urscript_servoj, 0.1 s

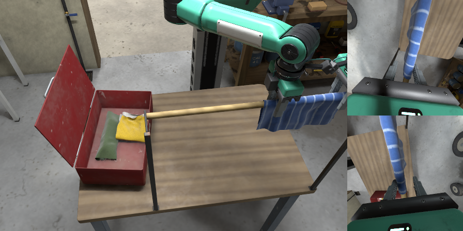R joints 100 5 -90 44 -84 98 -50, 763 -39 464, 0 0 -100, 100 1 0, 44. L joints 100 17 -89 54 95 -98 -52, 762 146 463, 1 0 -100, -100 0 -1, 43. Torso joints 810. Base. Camera 1280 -387 1091, -64 8 -77, 13 99 0
servoj([1.7486, 0.0786, -1.5625, 0.7740, -1.4664, 1.7100, -0.8790]) # right
rq_move(154) # right
servoj([1.7469, 0.3045, -1.5606, 0.9486, 1.6632, -1.7131, -0.9153]) # left
rq_move(156) # left
set_torso([0.810])
set_base([0.000, 0.000, 0.0000])

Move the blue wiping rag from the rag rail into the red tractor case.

servoj([1.7509, 0.1021, -1.5613, 0.8304, -1.4679, 1.7042, -0.8466]) # right
rq_move(161) # right
servoj([1.7472, 0.3195, -1.5568, 0.9806, 1.6664, -1.7186, -0.8978]) # left
rq_move(162) # left
set_base([0.000, 0.000, 0.0004])
